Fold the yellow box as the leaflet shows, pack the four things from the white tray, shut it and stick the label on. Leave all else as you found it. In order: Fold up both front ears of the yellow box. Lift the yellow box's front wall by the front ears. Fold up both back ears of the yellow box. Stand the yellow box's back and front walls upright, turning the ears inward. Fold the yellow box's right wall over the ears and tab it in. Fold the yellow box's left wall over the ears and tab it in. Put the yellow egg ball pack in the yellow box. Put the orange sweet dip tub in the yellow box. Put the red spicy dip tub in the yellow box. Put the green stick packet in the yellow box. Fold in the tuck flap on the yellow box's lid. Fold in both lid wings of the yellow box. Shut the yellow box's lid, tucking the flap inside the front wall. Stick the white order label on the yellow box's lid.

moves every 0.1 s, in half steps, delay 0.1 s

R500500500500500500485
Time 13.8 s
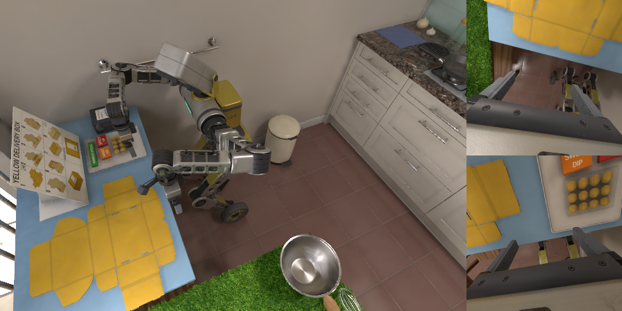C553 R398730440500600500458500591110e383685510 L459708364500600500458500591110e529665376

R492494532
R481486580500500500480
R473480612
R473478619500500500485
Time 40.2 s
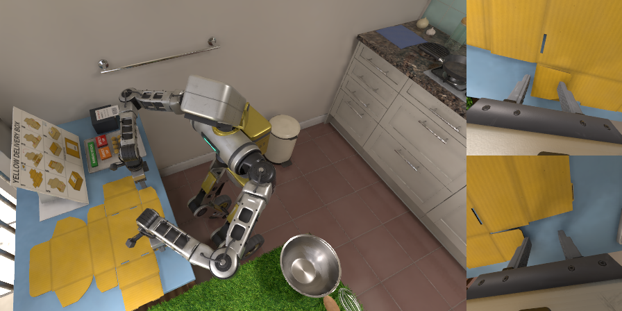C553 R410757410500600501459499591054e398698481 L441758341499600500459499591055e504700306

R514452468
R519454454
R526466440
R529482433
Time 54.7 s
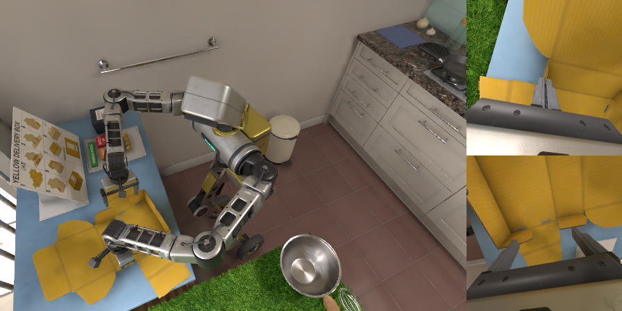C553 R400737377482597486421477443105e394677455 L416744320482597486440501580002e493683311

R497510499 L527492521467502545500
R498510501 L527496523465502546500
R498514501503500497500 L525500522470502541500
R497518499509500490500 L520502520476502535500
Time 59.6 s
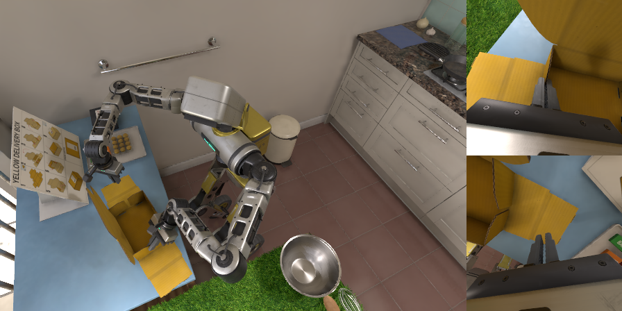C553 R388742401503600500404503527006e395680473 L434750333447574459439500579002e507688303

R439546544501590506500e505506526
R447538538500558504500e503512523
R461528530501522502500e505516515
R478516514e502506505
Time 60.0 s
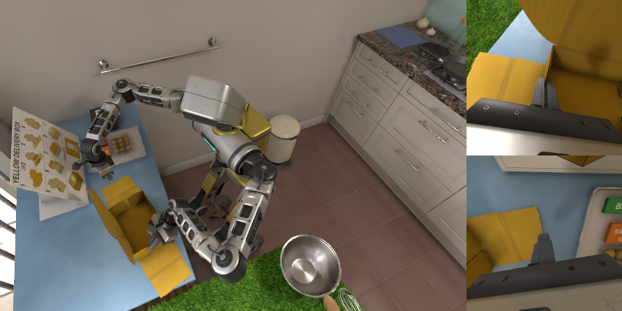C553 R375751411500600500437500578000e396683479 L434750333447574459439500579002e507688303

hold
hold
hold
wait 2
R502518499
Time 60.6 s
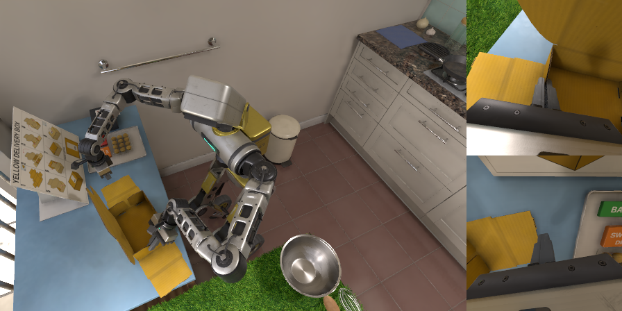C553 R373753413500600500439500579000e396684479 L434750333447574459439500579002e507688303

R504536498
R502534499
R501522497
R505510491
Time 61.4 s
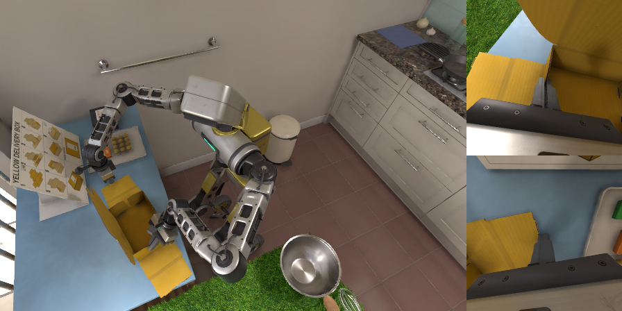C553 R374760411499600501439499579000e395687477 L434750333447574459439500579002e507688303

R505478496497500497500
R504468494490500491500
R508464492480500485500
R511458486469500474500
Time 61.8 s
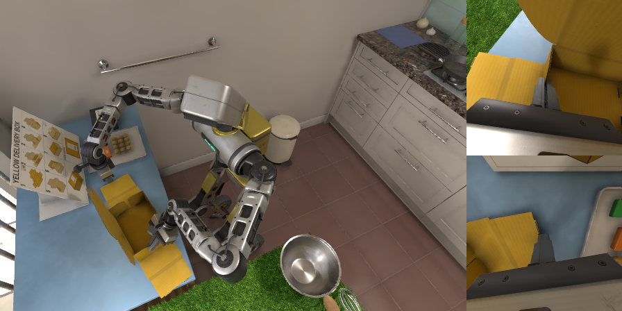C553 R374757411501600499439501579000e396686479 L434750333447574459439500579003e508688303

R518452477460500467500
R529448461452500464500
R537454451451500463500e507508521
R539486450460500467500
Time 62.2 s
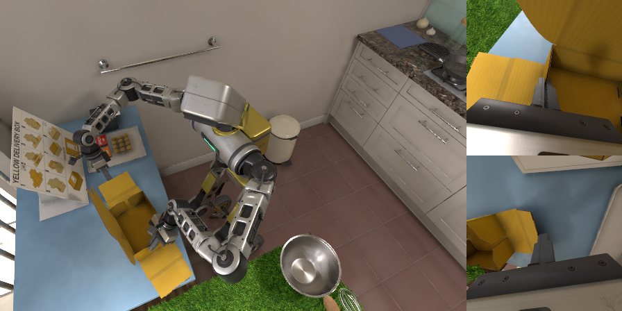C553 R378746406523593470443537573000e398687486 L434750333447574459439500579003e508688303

R535524456470500476500
R524564470490500491500
R511578484505502507500
R507538491502508519500
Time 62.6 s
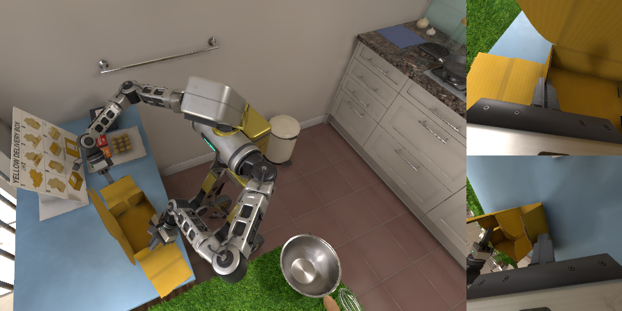C553 R385750397537580452451560563000e398692486 L434750333447574459439500579003e508688303

R508484488492516526520
R515452478477524523500
R521444469467526519540
R527452462461528515533
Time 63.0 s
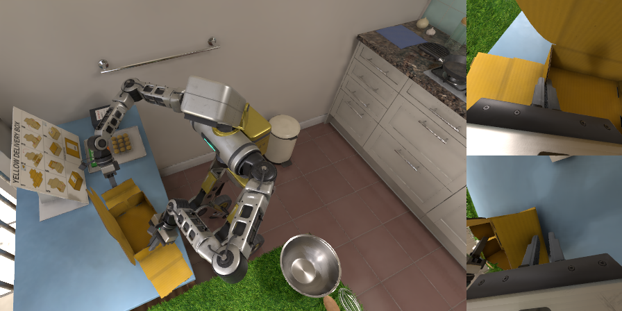C553 R386751395521582447449555566019e400691492 L434750333447574459439500579003e508688303

R532464453459528511517
R540470447467518504500
R546474445480508500494e489500479
R544486446507502510500
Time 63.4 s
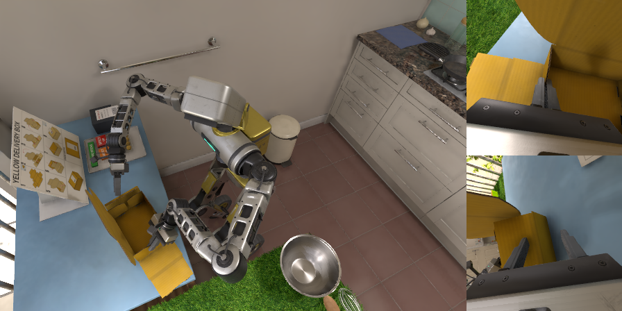C553 R393741385499563423456569557064e403691497 L434750333447574459438500579003e508688303

R538498453533500525493
R524508465549502537500
R513516479557502545492
R503522492554500544500e479472387
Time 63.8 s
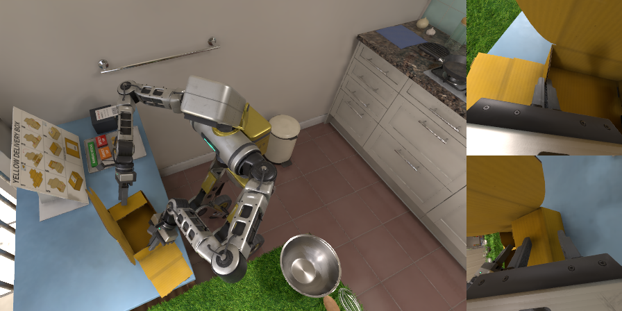C553 R401740376490573432449555566053e396689481 L434750333447574459438500579003e507688303

R495526502547500538494e490472402
R492528508542500532500
R494532507535502526500
R494532507532502523500
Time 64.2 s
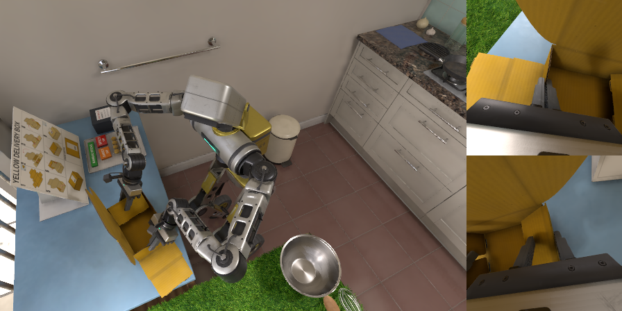C553 R401745374463586466439505579039e394684458 L434750333447574458438500579003e507688303

R493530509528500518496
R493522509519500514500
R494512507512500508487
R492504508
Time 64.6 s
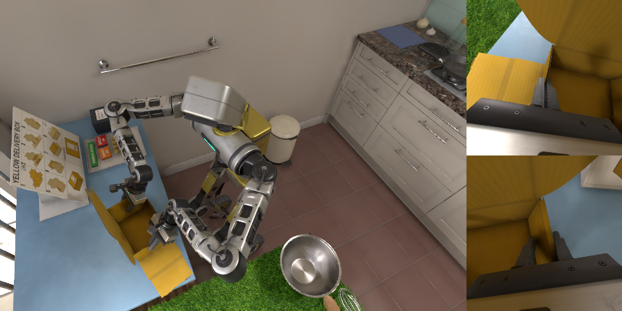C553 R400750376450585483440480578036e395685447 L434750333447574458438500579003e507688303

R491506510505500502490
R491506510505502502490
R492506508505502502490
R495514504498502496490
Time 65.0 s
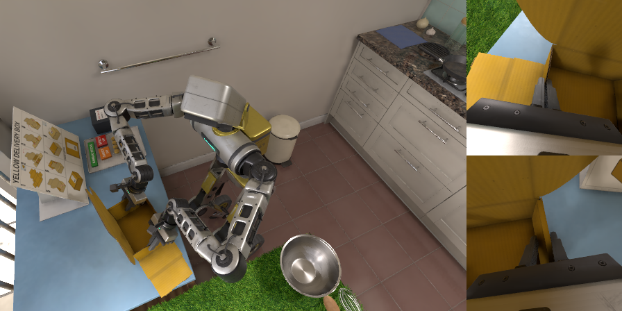C553 R400750376450584482439480577024e395684448 L434750333447574458438500579003e507688303

R497524503491502489490
R496532500484502483491
R494542496481502482492e497524538
R493544499489502490500e500522520
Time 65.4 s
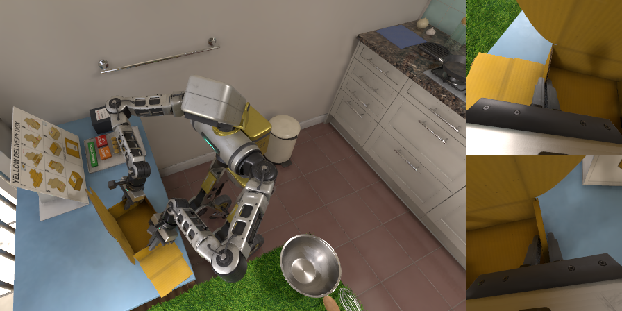C553 R400751376456586473438493578014e394686454 L434750333447574458438500579003e507688303

R494542501498502496500e501520502
R496536502502504499497e500516496
R496536502
R496536502
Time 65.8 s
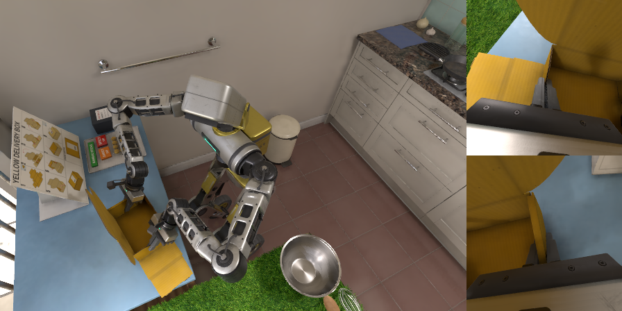C553 R399755376460586468438500579009e394689457 L434750333447574458438500579003e507688303

R496536502
hold
hold
hold
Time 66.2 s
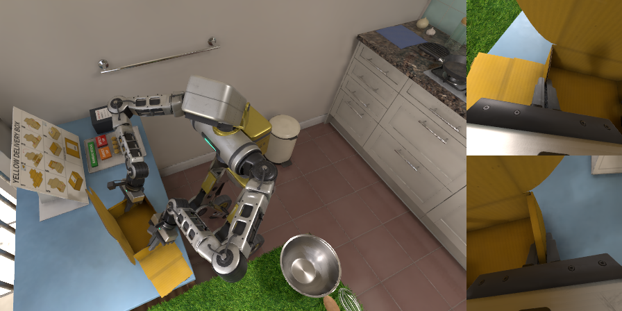C553 R399755376460586469438500579009e394689457 L434750333447574458438500579002e507688303

hold
hold
R496520502502502499500 L498502501500502500520
R496508502 L503496503502502499500
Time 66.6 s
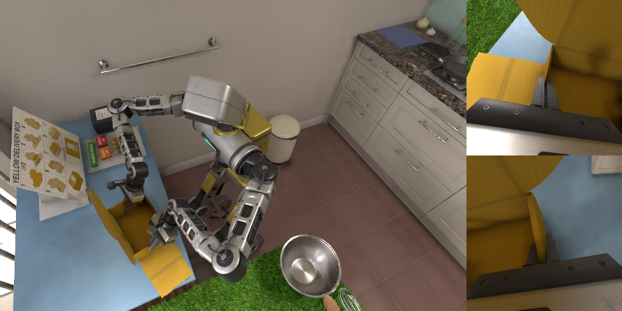C553 R399755376460586469438500579009e394689457 L434750333447574458438500579002e507688303

R496504502502502499500 L528460514504500494500
L554426518510500487494
L560436474519500474500e575442478
L557464421529500461487
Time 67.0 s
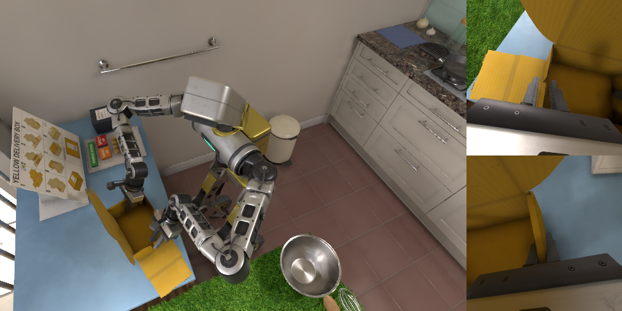C553 R399756376460587470438499579009e394689457 L440741336451578462439500579021e511684302

L553502401535500456500
L551538401535500456494
L549558402534500457500
L549562407533500460500
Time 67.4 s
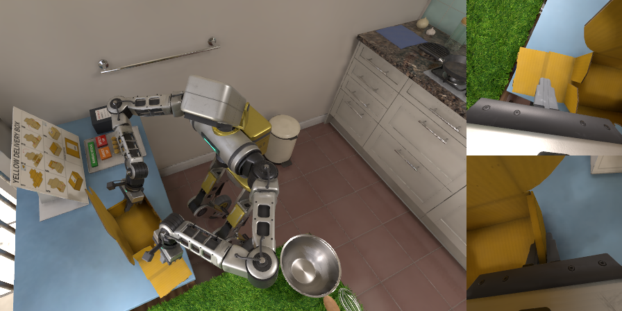C553 R399756376460587470439499579009e394689457 L452741317478596483439500579000e530679298

L543554423523500473500
L531540441510502487500
L518522466
L506508489499500498500
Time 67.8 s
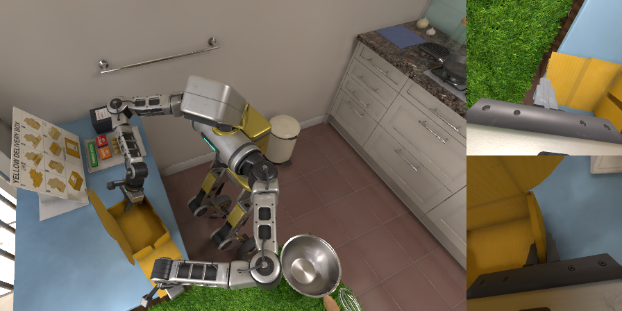C553 R399756376460587470439499579009e394689457 L461752299499600500439499579000e532684298

hold
L498500501
hold
hold
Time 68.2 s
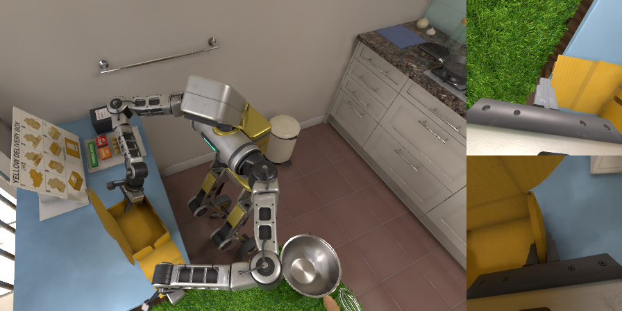C553 R399756376460587470439499579009e394689457 L462753298500600500439500579000e532684298

L498500501
hold
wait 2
L497520499
L495536498
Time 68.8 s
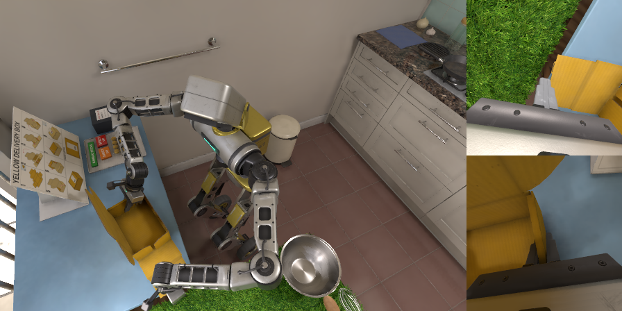C553 R399756376460587470439499579009e394689457 L461753298500600500439500579000e532684298

L496534500e489506500
L496522502
L494510507
L493504509500498500500
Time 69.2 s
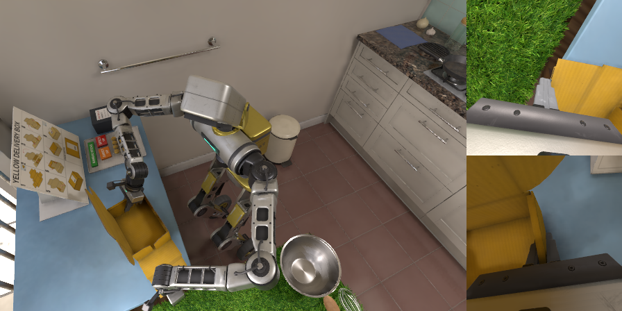C553 R399756376460587470439499579009e394689457 L460760298500600500439500579000e530686298

L492500508
L494498507
L494490507
L496478506503502501500
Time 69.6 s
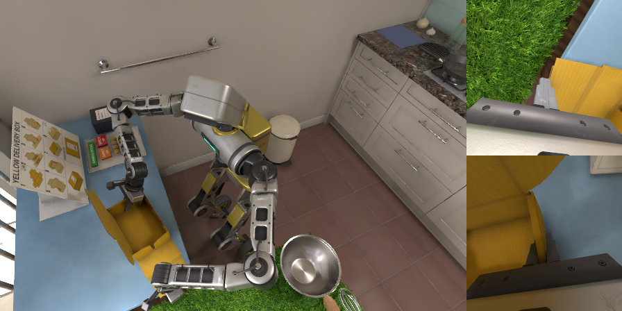C553 R399756376460587470439499579009e394689457 L460760299500600500438501578000e529686298

L494470507510502509500
L493464509521500517500
L488458516533500525500
L481452526540502533500
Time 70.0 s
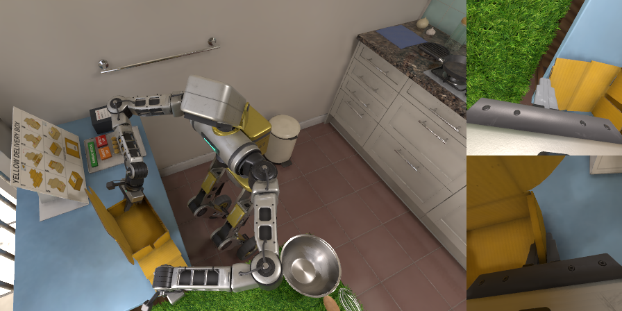C553 R399756376460587470439499579009e394689457 L459753300492599510439488578000e533685298

L471448539546500536500
L463456549549500537500
L461488550540500533500
L465524544528500525500e498522501
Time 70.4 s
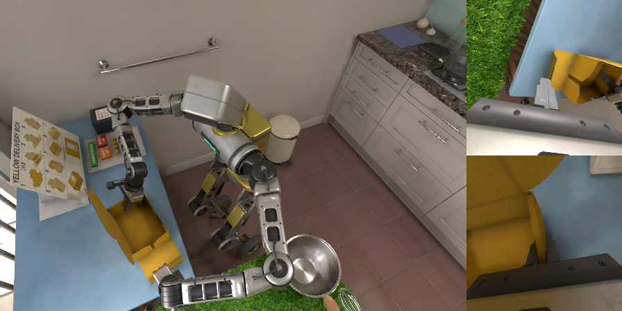C553 R399756376460587470439499579009e394689457 L452743308468585541447448567000e540687298

L476564530510500509500e480524500
L487578515494500496500e478520501
L491540510483492501500e503506501
L490482511478482514520e533482501
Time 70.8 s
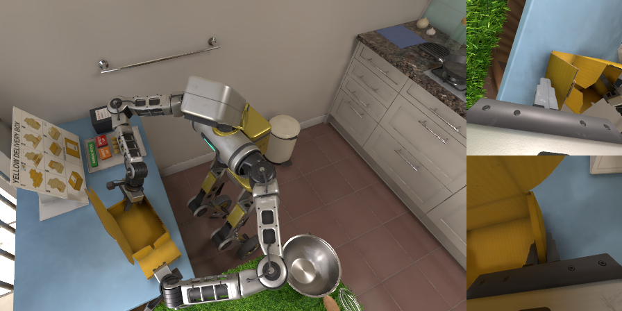C553 R399756376460587470439499579009e394689457 L448755313464582544449443565000e538692298

L482450519482476528500e547482503
L474444526488474538540e551488506
L469454533494474542533
L466464541499474542519
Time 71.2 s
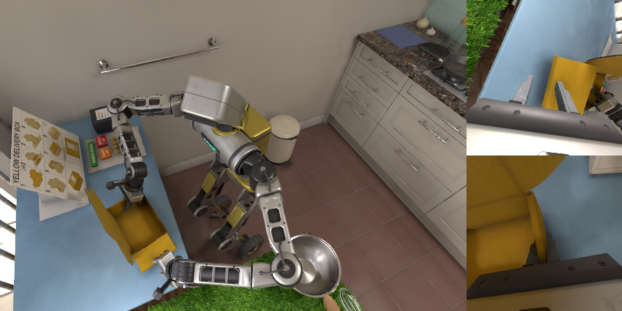C553 R399756376460587470439499579009e394689457 L444746318439575525451440563052e547689299

L461472550505482533500
L457474556509490520494
L457484556489496496500
L461496550466500473489
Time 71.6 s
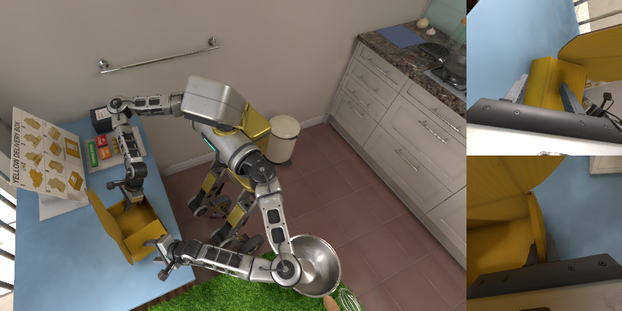C553 R399756376460587470439499579009e394689457 L436740329423562518456429556058e547691299

L471508532450500461500e375480498
L483516516441500456493e370464507
L493522505445500459500
L502526495453498462494
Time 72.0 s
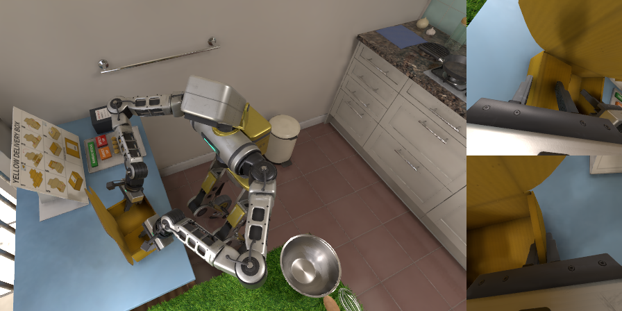C553 R399756376460587470439499579009e394689457 L430741336444582490442470576045e522687299

L505528491461498467500
L506532493466500471500
L506534493469500474500
L505530491473500479495
